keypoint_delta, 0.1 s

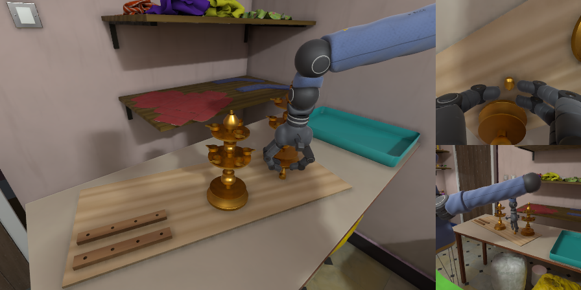R 236 427 605, 0 99 10, -99 -1 12, 27, tips 0 -26 158, 15 24 160, -15 24 160. Camera 478, 1 49 87, 100 -2 0

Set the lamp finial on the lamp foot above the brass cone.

R499523501500499500500499500t500500500i500500500m500500500
